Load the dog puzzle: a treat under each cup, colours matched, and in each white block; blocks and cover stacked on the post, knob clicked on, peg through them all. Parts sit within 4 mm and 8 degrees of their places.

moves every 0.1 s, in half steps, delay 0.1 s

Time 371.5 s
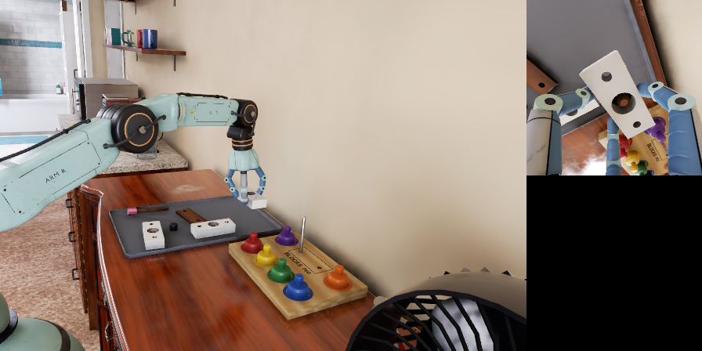C518 R492608528511599506587493450056t500466646i537521647m471515645e429549457

hold
Ri484491496m508497498
hold
hold
R500486500
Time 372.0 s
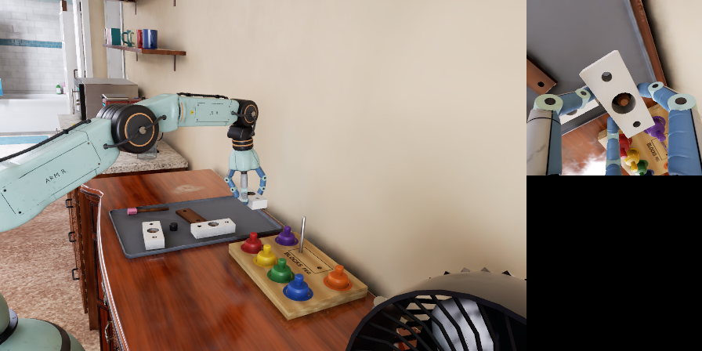C518 R492607527511599506587493450056t500466646i537521647m471514645e429549457

R501472498
R505460494
R512454484
R522456467m509500498
R536462449
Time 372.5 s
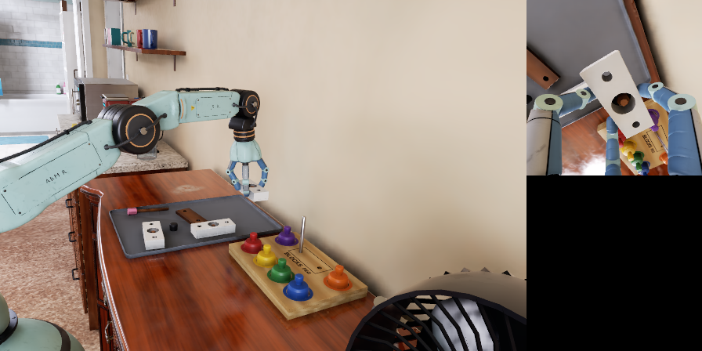C518 R493599525511599506587493450056t500466646i536521647m471513645e430549456

R550472430
R562478414500502500500
R569486402500504500500
R572494397
R571498398500502500500
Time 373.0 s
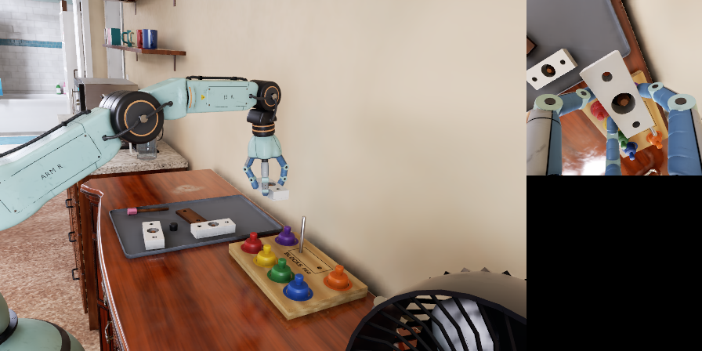C518 R508592505511599506586493449055t500466646i536521647m471513645e435540445

R572500401500504500500i485489496m509501498
R564500411
R557502420498502499500
R545502434
R537502448
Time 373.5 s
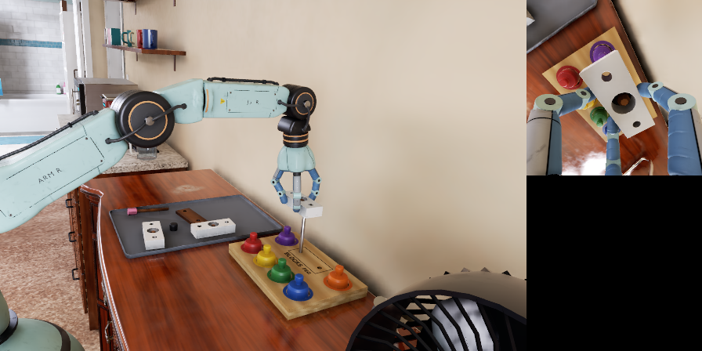C518 R526592480511599506585494447056t500466646i537521647m472514645e444539433

R528504463501502498500
R517508478
R507504488
hold
R499500502
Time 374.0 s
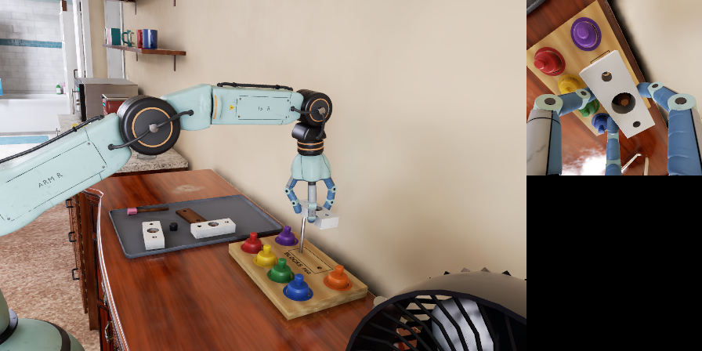C518 R532594470512599507584493446056t500466646i537521647m472514645e448541428

hold
hold
hold
R500510497498498499500
R498518496498496499500
